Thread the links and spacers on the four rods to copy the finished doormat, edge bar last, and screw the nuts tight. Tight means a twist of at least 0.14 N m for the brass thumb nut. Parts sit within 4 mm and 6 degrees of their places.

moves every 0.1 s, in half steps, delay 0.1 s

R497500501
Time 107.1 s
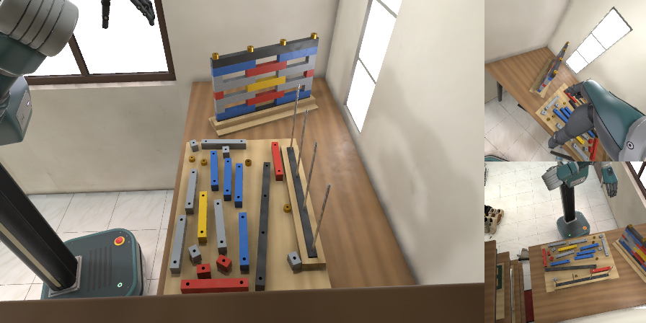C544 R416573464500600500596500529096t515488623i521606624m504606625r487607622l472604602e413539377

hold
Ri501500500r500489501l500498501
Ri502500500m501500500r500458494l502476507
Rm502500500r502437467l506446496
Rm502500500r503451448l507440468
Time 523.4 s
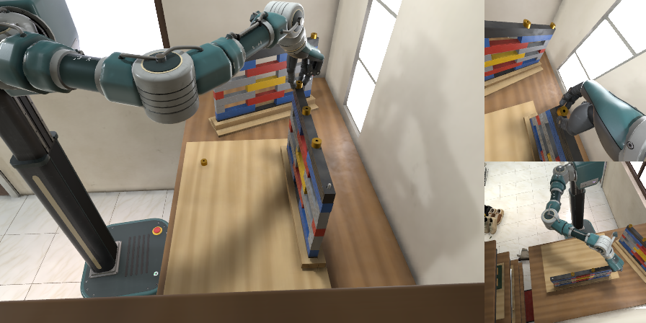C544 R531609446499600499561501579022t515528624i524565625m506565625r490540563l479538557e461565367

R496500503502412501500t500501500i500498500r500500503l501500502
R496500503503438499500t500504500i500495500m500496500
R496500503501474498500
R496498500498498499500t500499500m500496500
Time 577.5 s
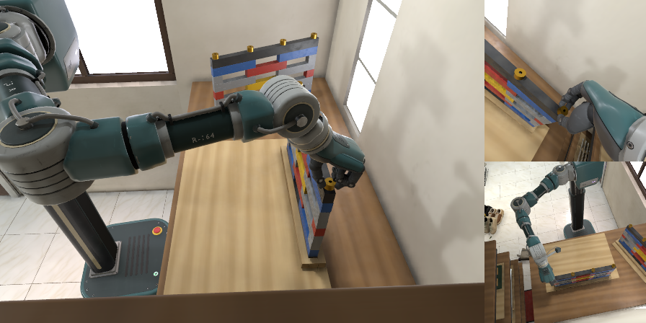C544 R534609352501600500600499504014t515533623i524561625m506562625r490540560l479540555e431563323

R498498504498596499500
R498496504498602499500r500501498l500501498
R498496504498606499500
R499498502500610500500
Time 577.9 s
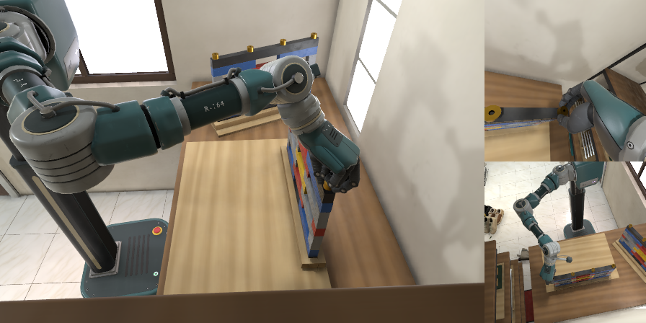C544 R535609353501600500579499438014t515533624i524561625m506562625r491541558l479541552e439563330

R499498502500610500500r499501499l500501499e572494581
R497498501499610502500
R496496503497604501500
R496498503497596501500r500501499l500500499
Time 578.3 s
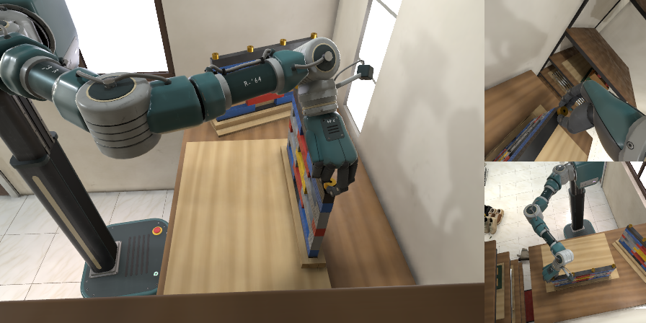C544 R535609353500600499514499401014t514532624i524561625m506562625r490541557l478542552e453562347

R495498502500586500500t502512496i499494498m500494498
R495498502500560500500t501505499i499498499m500497499
R494498503499528502500t500499500i500501500m500500499r500499501l500500501
Ri500501500m500501500
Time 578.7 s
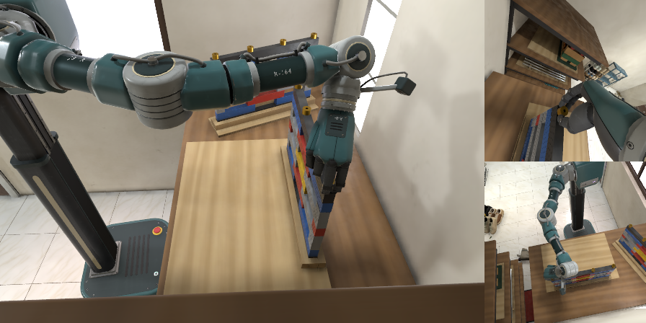C544 R535609353500600499471499404016t514532624i524562625m506563625r490542556l478542551e460563362

Rt500498500i500501500m500501500
R495498502500500500500t500498500i500502500m500502500
hold
Rm500501500
Rt501499500i500501500r500500502l500500501
Ri500501500r500499504l501497503
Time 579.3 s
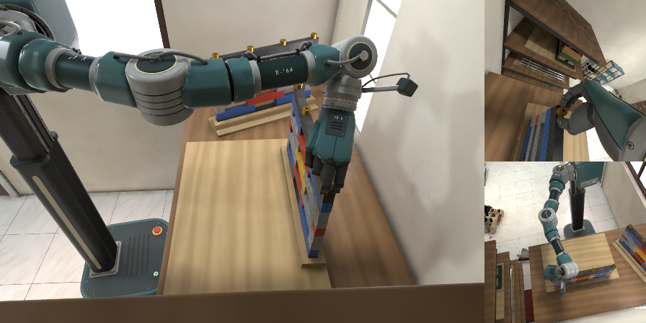C544 R535609353499600499471499404021t514529624i524564625m506565625r490541558l478542552e460563362

R494498503i500501500r500498504l501499503
Rr500500506
R495498502r500501504l501498503
Rr500501503l501498503
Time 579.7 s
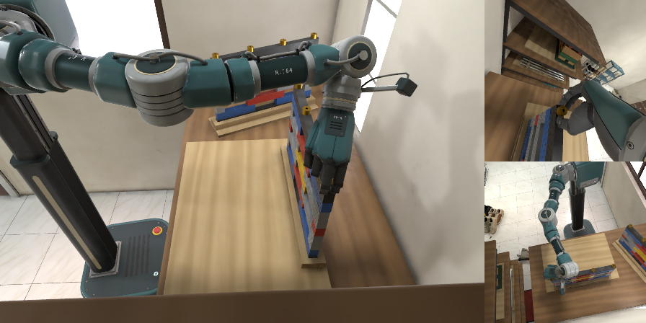C544 R535609353499600499471499404022t515528624i524565625m506565625r490540564l479540556e460563362

Rr500500502
R496498503501488498500l500500502
R497498501503456499500e479494443
R495498497503428499500
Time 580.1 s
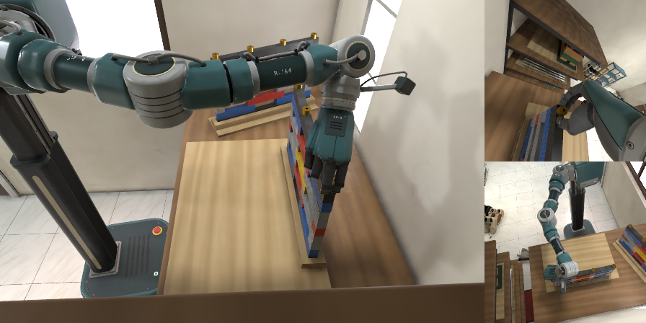C544 R535609353500600500483500401022t515528624i524565625m506565625r490540566l479538559e458562357

R495498497503410499500l500501501
R496498500503400499500e444498407
R496498503502394501500
R496498503502390501500
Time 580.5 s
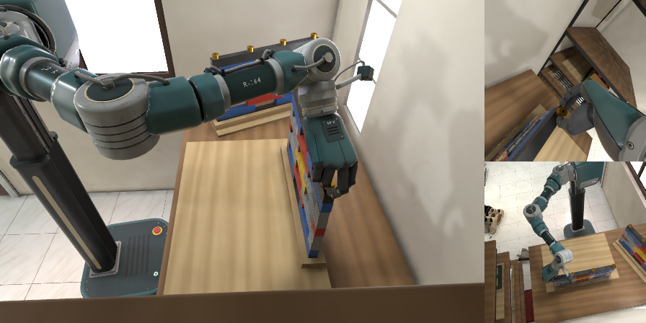C544 R535609352499600501550501413022t515528624i524565625m506565625r490540566l479539560e446562338

R498500504502390501500
R497498501503390499500
R497496501503394499500e453502456
R497496501503400499500
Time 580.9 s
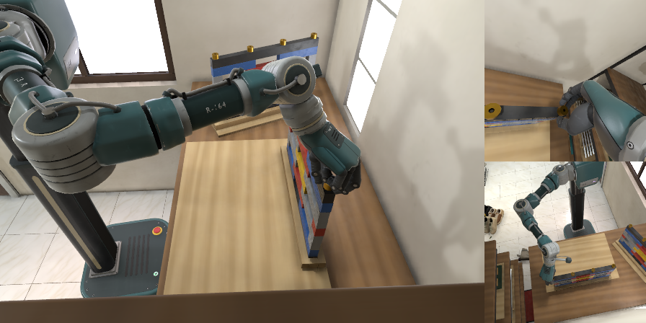C544 R534609352498600500596502473022t515528624i524565625m506565625r490540566l479539560e434563326

R499496502501406498500
R500498500501408498500
R500498500503410499500
R500496500503412499500
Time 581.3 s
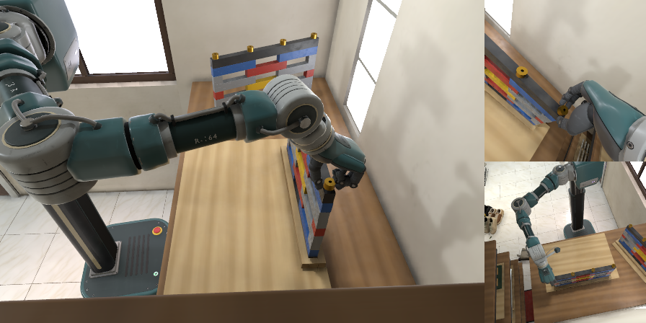C544 R534609352498600499593502538022t515528624i524565625m506565625r490540566l479539560e433565325

R499498502502410501500
R496498503500428500500t500504500i500495500m500495500
R497498505501464498500
hold
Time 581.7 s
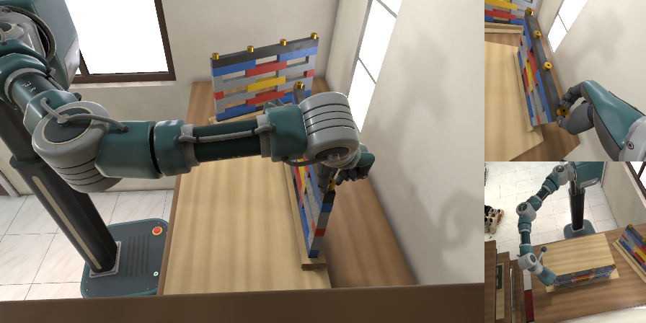C544 R535609352499600500565501576017t515530624i524562625m506562625r490540566l479539560e440567331

R494498499500504500500i499499499m500499499
R496498500500524500500t501509498i499497499m500497498r500500498l500500498e489492487
R497498501498556499500t502515495i499493497m500493496r500500497l501500497
R496498503498580499500t502515495r500500497
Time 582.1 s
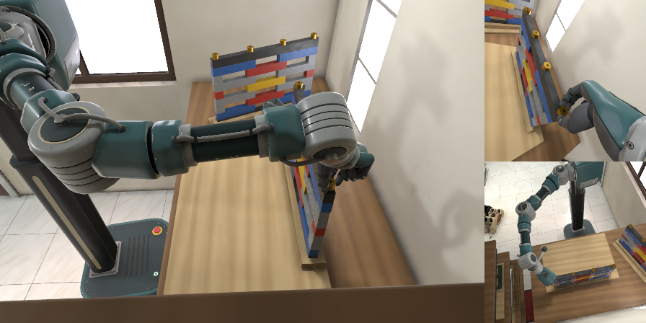C544 R535609352499600500578501563014t515532624i524562625m506562625r490540564l479539558e436565328

R496498503500590500500t502515495i498491497m499491497r500500497l501501497
R498496504501590498500r500500497
R498496504499592497500r500500497l500500498
R496496503498592499500m500492497r500500497l500500498
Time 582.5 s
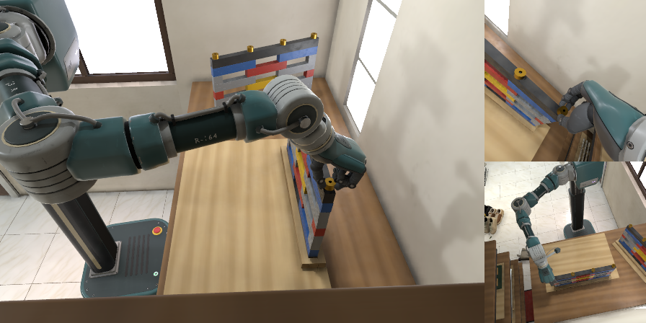C544 R534609352499600500600501504014t515533624i523561625m505561625r490540561l479540555e432563324

R498498504500596500500
R499498502500602500500r500501497l500501498
R499496502498608499500
R499496502498610499500
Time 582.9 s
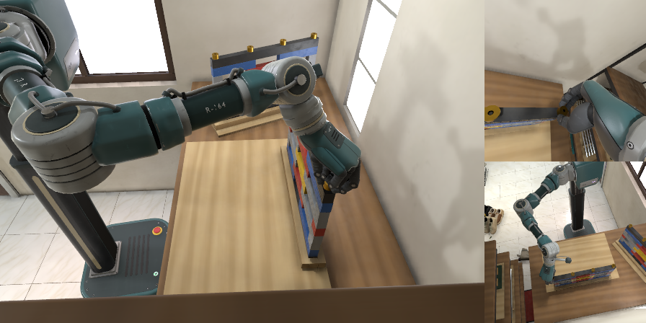C544 R535609352499600501578501438014t515532624i523561625m506561625r490541558l479541552e439563330

R499498502498608499500t501515495i499492498m500493497r499501499l500501499e566498575
R497498501500608500500
R497496501500606500500
R497498501500604500500i499493498r500501499l500500499
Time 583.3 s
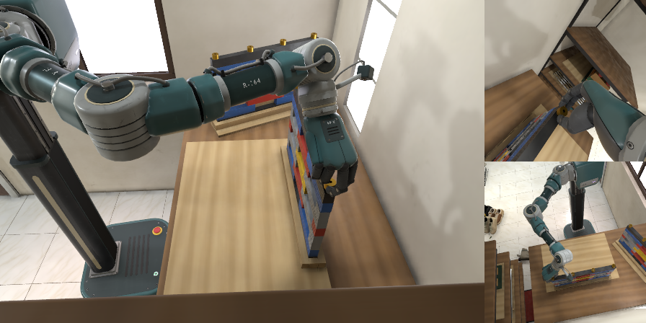C544 R535609352501600502514501401014t514532624i524560625m506561625r490542557l478542552e452563346

R495498502499590502500t501511497i499496499m500495498e556494606
R494498503499554502500t501503500i500499500m500499500r500500501l500500501
R495496502498510499500t501499500i500501500m500501500r500499501l500500501
R495498502500462500500t501499500i500501500m500501500
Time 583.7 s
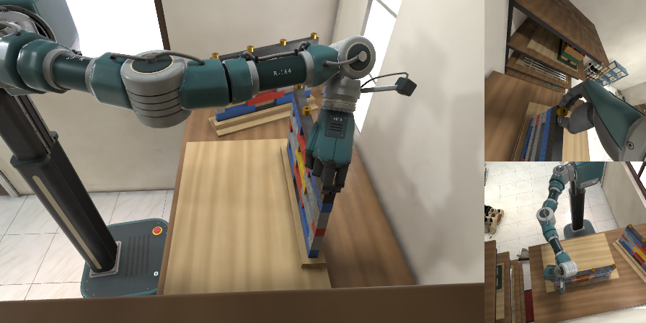C544 R535609352501600501474501403016t514531624i524561625m506562626r490542557l478542552e459562359

R496498500500426500500t501498499i500502499m500501499
R495498502500404500500t500498500i500502500m500502500
R496498503502396501500i500502500
R496498503502392501500m500501500
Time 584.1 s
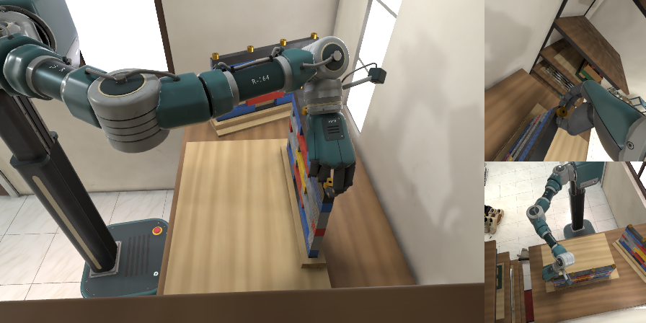C544 R535609352500600501534501406021t514528624i524563625m506564625r490541557l478542552e449563341

R498498504502390501500i500502500m500501500r500500502l501499502e436498421
R495500504500388500500m500501500r500500504l500499503
R496498503500388500500t501500500m500501500r500499503l501498505
R496498503502394501500m500501500r500499506
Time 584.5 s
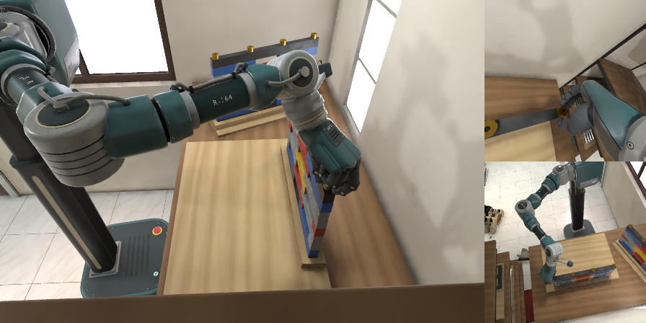C544 R534609352498600500590501457023t514528624i524565625m506565625r490541561l478540555e436563327

R499496502503400499500l500500503
R499498502503404499500r500501503l500500502e483504486
R500498500503408499500r500500502
R500496500503410499500
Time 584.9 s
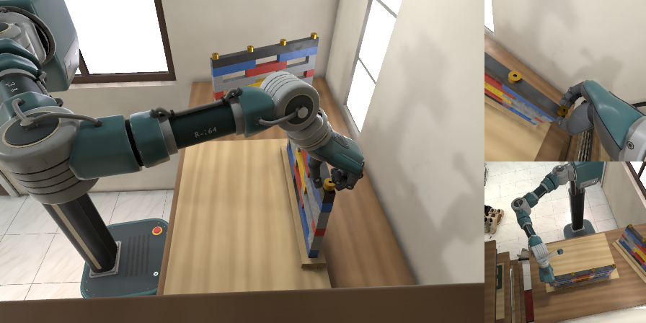C544 R534609352498600499597502524023t515528624i524565625m506566625r490540565l478539558e432564324

R499496502503410499500l501500501
R496498503503410499500
R496498503501432498500t500505500i500496500m500495500
hold
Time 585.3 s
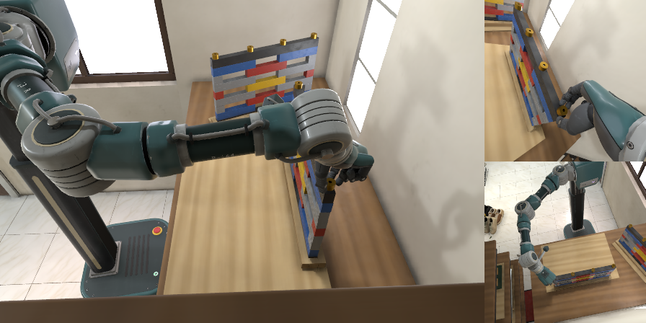C544 R535609352499600500568501574021t515529624i524565625m506565625r490540566l479539559e439566331

Ri500496500
R495496502500504500500t500504499i499499500m500499499r500500499
R497498501500528500500t501510497i499496499m500496498r500500497l500500498
R497498501500562500500t502516494i499493497m500493496e466490467
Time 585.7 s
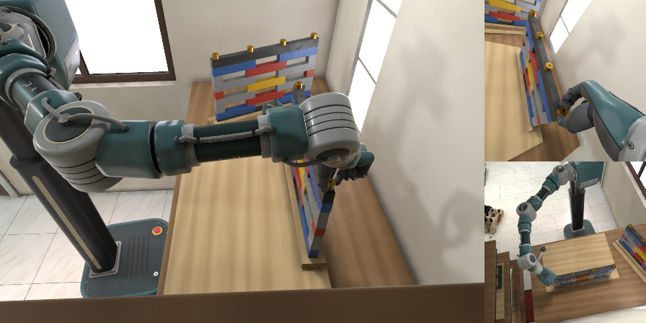C544 R535609352499600500571501571016t515532624i524562626m506562625r490540565l479540559e438567330

R495498502498586499500t502515495i499493497r500500497l501500497
R496496503498590499500t502515495i498491497m499491496r500500497
R498496504499590497500t501514496m499491497r500500497l501500498
R500496504501592498500r500500497l500500498
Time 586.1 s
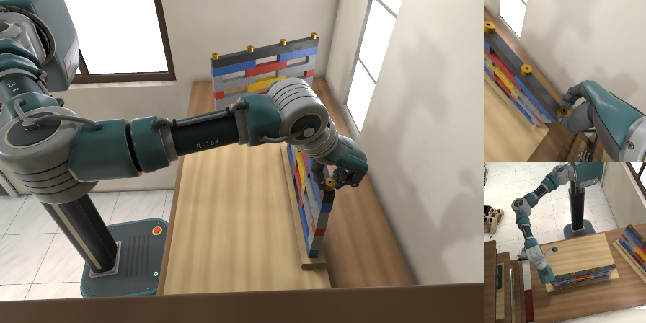C544 R535609352499600500598501518014t515533624i523562625m506562625r490540561l479540556e432564324

R498496504501594498500r500500497l500500498
R498498504498598499500
R498498504498602499500t502516495i499492498r500501498l500501498
R499496502498606499500
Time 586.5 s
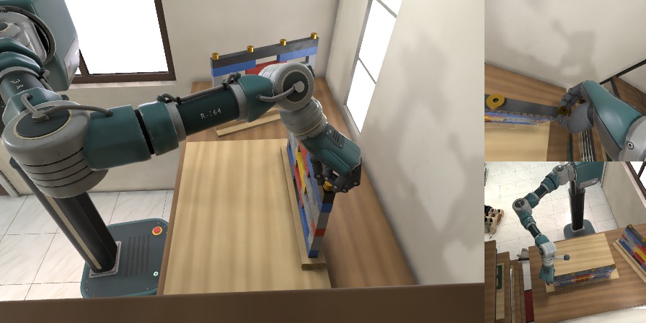C544 R535609352499600501587501451014t515532624i523561625m506561625r490540559l479540553e437563328

R497496501500608500500
R497498501500610500500r500501499l500501499e568498579
R497498501498610499500
R497496501497606501500
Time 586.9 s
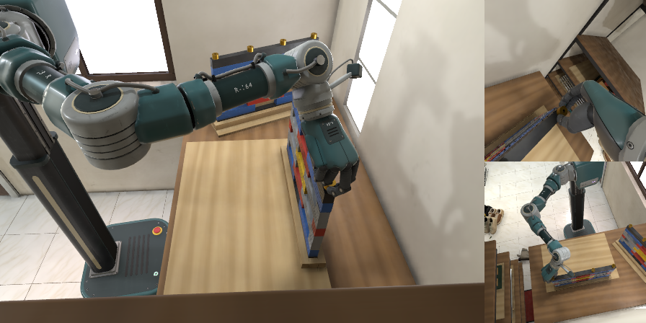C544 R535609352501600502529501404014t515532624i524561625m506561625r490541557l478541552e449563342

R497498501499602502500t502516495i499493498m500493497r499501499l500501499
R495498502500582500500t501509498i499496499m500496499r500501499
R493498501500546500500t500501500i500499500m500499500r500500501l500499500
R493498501500516500500t500499500i500501500m500501500r500499501l500499501
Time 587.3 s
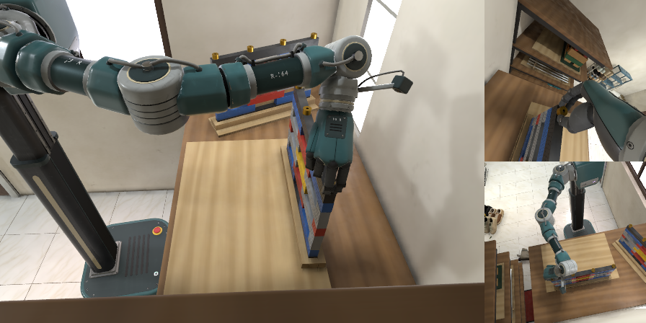C544 R535609352501600501473501404015t514531624i524561626m506562626r490542557l478542551e459563359

R495498502500504500500t501499500i500502500
R496498503t501499500i500503500m500502500
Rt501499500i500503500m500503500
hold
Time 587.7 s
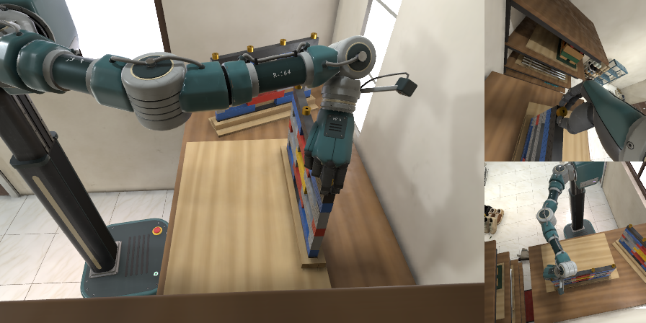C544 R535609352501600501471501404020t515529625i524564626m506564625r490541557l478541552e459563360

hold
R496498503500462500500r500500501l501500501
R496498503500424500500r500500502l501499504e462492415
R492498498500402500500r500501504l500499503
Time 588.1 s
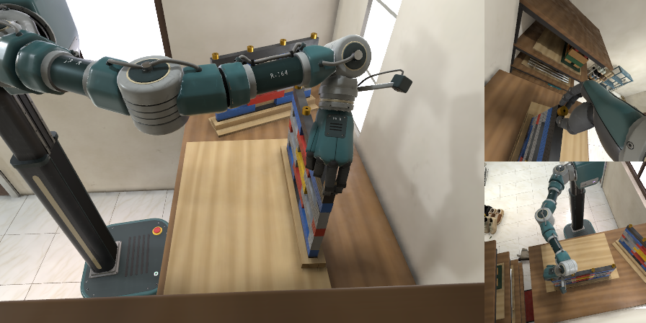C544 R535609352501600501497501400022t515528625i524565625m506565625r490541559l478541553e455563352

R493498501502396501500i500501500r500500504l500500503
R496498503502390501500r500500503l500500502
R497498505500390500500r500500502
R498498504500390500500m500501500r500500502l500500501e437500431
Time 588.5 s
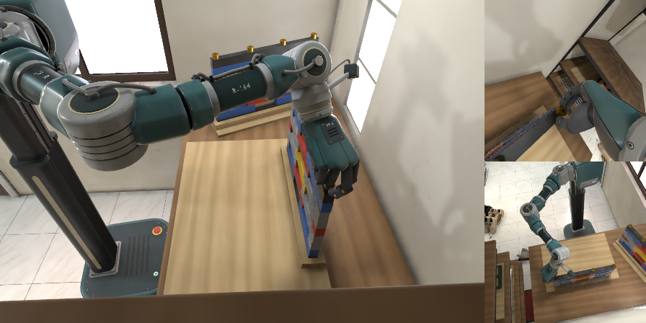C544 R534609352499600501566501425022t515528625i524566626m506565625r490541563l478540557e442563333

R496498503502390501500r500500502l500500501
R497496501503394499500l500500501
R497496501503400499500r500500502
R499496502501404498500r500499501
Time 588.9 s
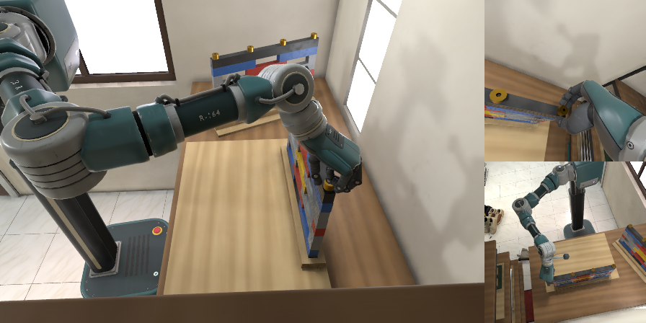C544 R534609352498600500599502490023t515528625i524566626m506566625r490541565l478540558e432564325

R499496502503408499500r500499501l501499501
R500496500503412499500
R500498500503412499500e529508525
R499498502503410499500l500500501
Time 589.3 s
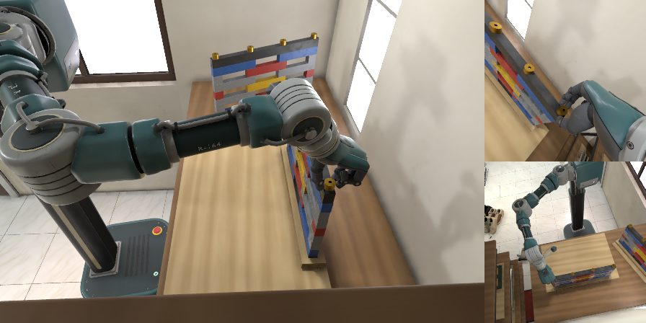C544 R534609352498600500586502551023t515528625i524566626m506566625r490540566l479539559e434566326

R496496503501428498500t500505500i500494500m500495500
hold
Rt500502500i500499500m500499500
R496498500500504500500t501507498i499498499m500498499r500500499l500500499
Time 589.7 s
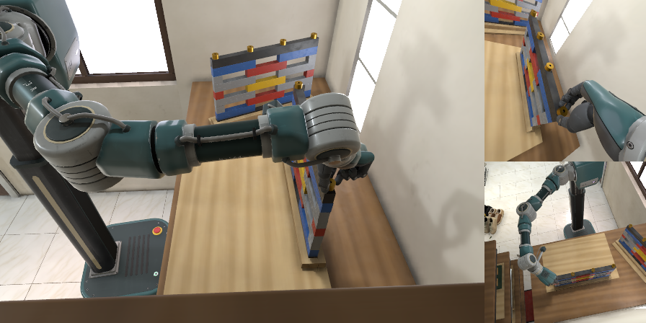C544 R534609352499600500565501576017t515531625i524562626m506563626r490540566l478540560e439566331

R497498501500524500500t501513496i499495498m500495497r500500497l500500497
R499498502500558500500t501516494i499492497m500492496l501500497
R496498503498582499500m500492497r500500497
R496496503498590499500t502515495i498491497m500491497r500500497l501501498
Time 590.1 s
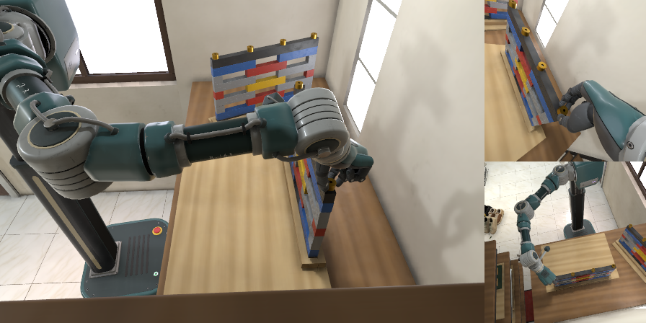C544 R534609352498600500587502549014t515534624i524562625m506563625r490540563l479540557e434566326

R496496503499590497500r500500497l500500498e484482484
R498498504501590498500r500500497l500500498
R498496504501592498500r500500497l500500498
R499496502500596500500
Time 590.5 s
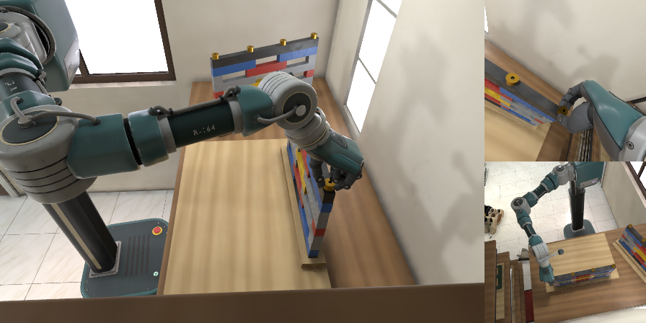C544 R534609352499600501599501487014t515533624i523562625m507562625r490540559l479540554e432563324

R499496502498602499500i499492498r500501498l500501498
R499496502498606499500
R499496502498608499500
R497498501500608500500t501516495m499493497r499501499l500501499
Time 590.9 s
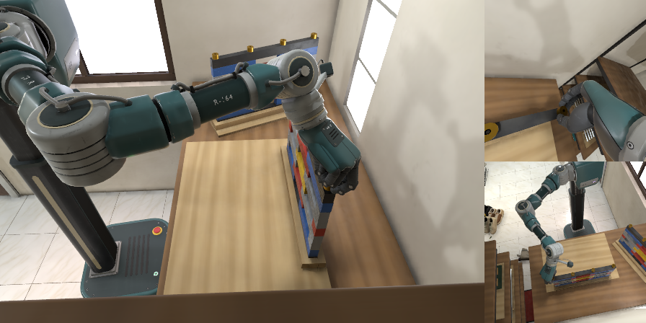C544 R535609352500600501565501424014t515533624i524561625m507562625r491541557l478541552e442563334

R497498501500608500500
R497496501500606500500e566498596
R497496501497604501500i499494498r500502499
R496496500497584501500t501509498i499497499m500496499r500501500
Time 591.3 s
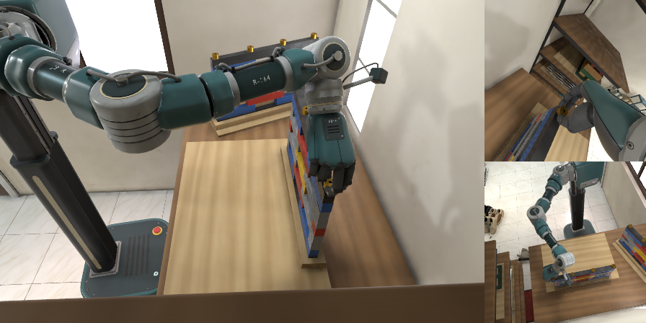C544 R535609352501600501496501400014t514532624i524561625m506562625r490542556l478542551e455563352

R495498502499548502500t501501500i500499500m500499500r500499500
R493498501500500500500t501499500i500501500m500501500
R495498502500452500500t501499500i500502500
R496498500500418500500t500498500i500502500m500502500e458496415
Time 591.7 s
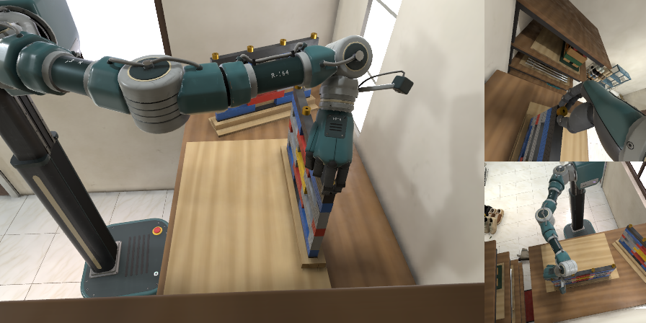C544 R535609352501600501489501401018t515530625i524562625m506563625r490541557l478542551e456563354

R495498502502400501500i500503500m500503500
R494498503502394501500t499499499m500502500
R496500503502392501500
R498500504502390501500e437504429
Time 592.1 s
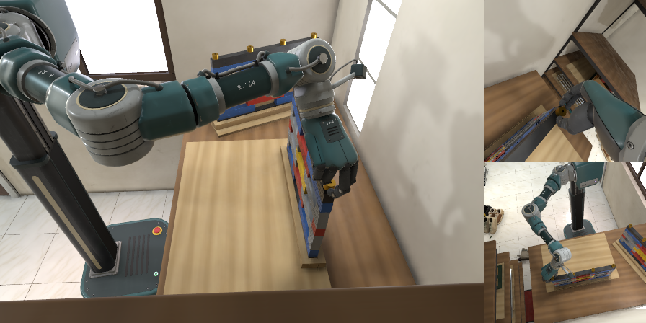C544 R534609352499600501558501418022t515528624i524565625m506565625r490541557l478542551e444563335

R498500504502388501500r500500503l500499501
R495498504501390498500r500499503l501498505
R496498503501396498500r500499507l500499503
R499496502503402499500l500499502
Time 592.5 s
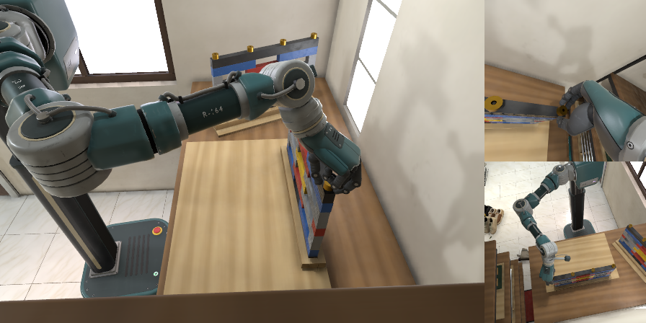C544 R534609352498600500598502481022t515528624i524565625m506565625r490540561l478540555e433564325

R499498502503406499500r500501503l500500502e489506491
R498498504503408499500r500500502
R497498501503408499500r500500502
R499498502503406499500l500500502
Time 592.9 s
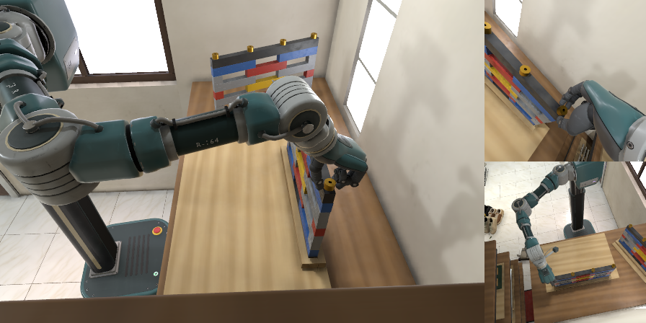C544 R534609352498600499589502545022t515528624i524565625m506565625r490540565l478540557e434566325

R498498504503414499500t500502501i500497500m500496500l501499503
R497498505501448498500t500503501i500495500m500495500
Rt500504500
R496496500498502499500t501503499i499498499m500498499
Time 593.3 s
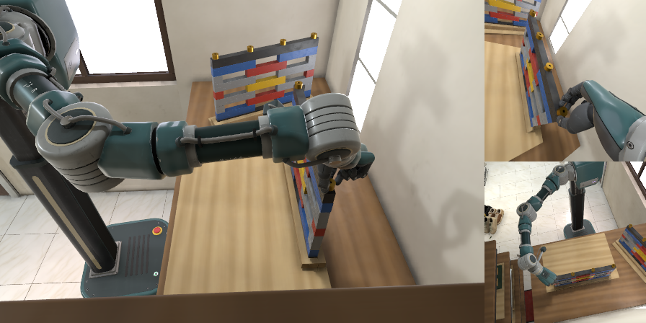C544 R535609352499600500565501576017t515530625i524562626m506562626r490540566l479539559e440567331

R496498500500514500500t501508498i499497499m500497498r500501498l500500498
R497498501500544500500t501512496i499495498m500494497r500500497e472492476
R496498500498574499500t501511497r500500497l501500497
R495496502498588499500i499494498m500493497r500500497
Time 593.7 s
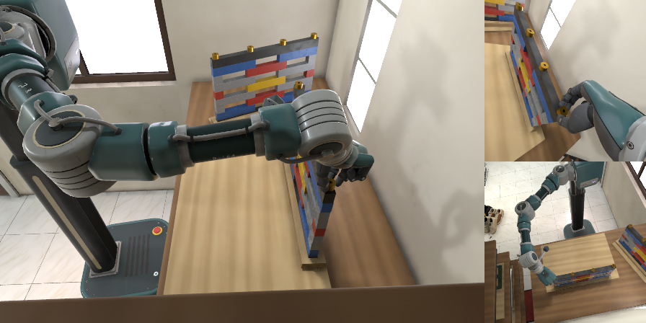C544 R535609352499600500584501554014t515532624i524562625m506562625r490540563l479539557e435566326

R496496503499588497500t501511497i499493498m500492497r500500497l501501498
R498496504501590498500t501513496i499492498r500500497l500500498
R498496504501594498500t501515495m499491496r500500497l500500498
R498496504500598500500l500500498e526488519
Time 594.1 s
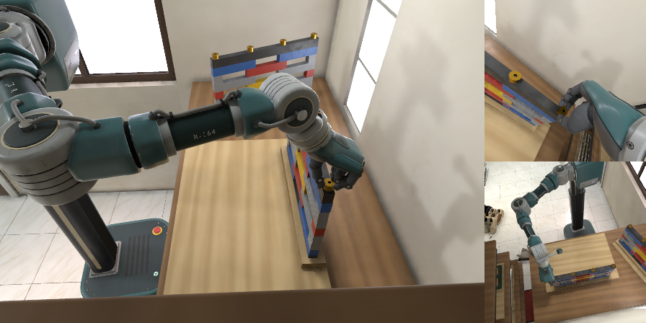C544 R534609352499600501600501493014t515532624i524561625m506561625r490540560l479539554e432564324

R498498504498602499500r500501497l500501498
R499496502498604499500l500501498
R499496502498606499500
R499496502500606500500e568496572
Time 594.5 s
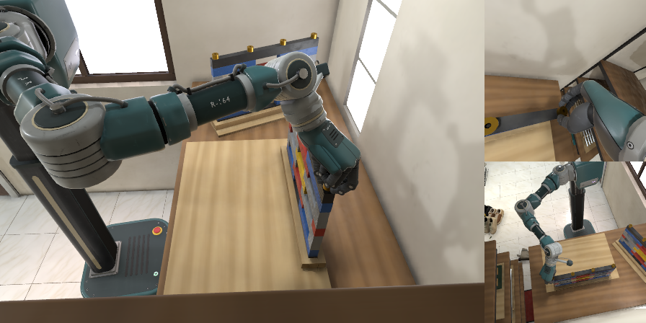C544 R535609352500600501570501429014t515532624i524561625m506561625r490541557l479541552e441563332

R497496501498608499500t502513496i498494498m500493497r499501499l500501499
R497496501498606499500t502515495i498493497m500492497
R496496503500604500500t502516495r500502499
R496496503500594500500t501511497i499495499m500495498r500501500
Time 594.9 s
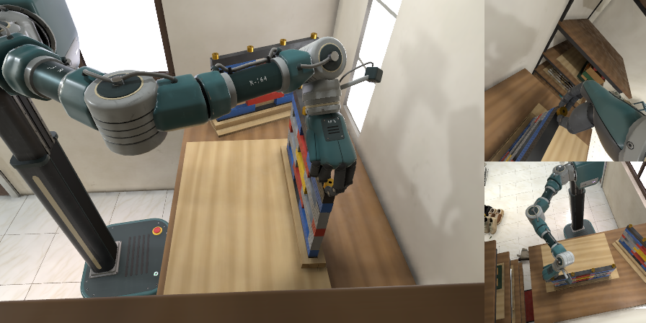C544 R535609352501600501502501400014t515532624i524560625m506561625r490542556l478542551e454563350

R495496502499560502500t500503499i500499500m500498499r500499500
R495496502497524501500t500499500i500501500m500501500
Rt500498500i500501500m500501500
Rt501499500i500502500m500502500
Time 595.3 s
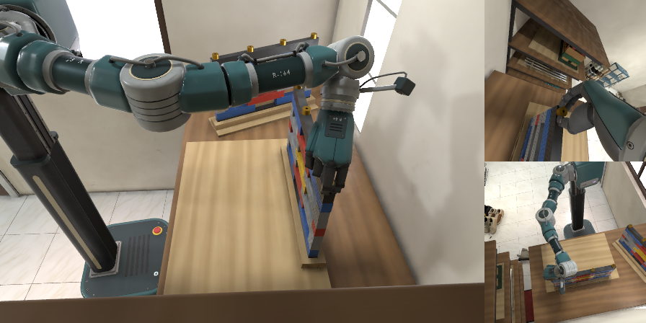C544 R535609352501600501475501403018t514529624i524562625m506562625r490541556l478542551e458563359

Rt501499500i500503500m500502500
Ri500502500
hold
hold
R496500503501478498500i500501500m500501500r500498503l500500503e491496475
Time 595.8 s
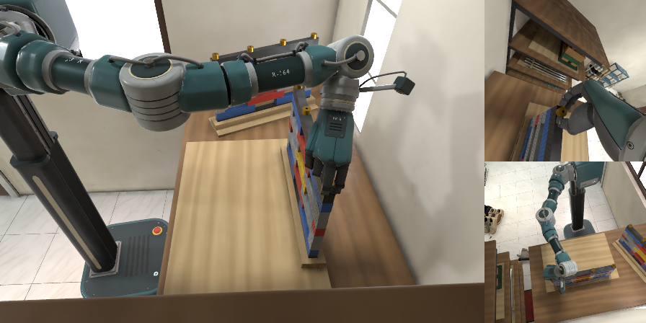C544 R535609352500600500475500403021t515528624i524564625m506564625r490541556l478541551e459563359

R496500503503442499500r500499506l500499503
R494498499502412501500i500501500m500501500r500500505l501498506
R494496499500400500500i500501500r500500503
R496496503500394500500m500501500r500500502l501499504e441498413
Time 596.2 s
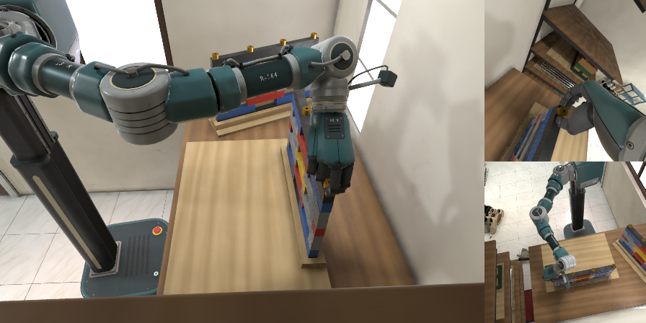C544 R535609352500600501520501402022t515528624i524565625m506565625r490540562l479540556e450563343

R497498505502392501500r500500502l500500502
R498498504502392501500r500500502
R497498501503392499500r500500502l500500501e440504439
R497498501503394499500
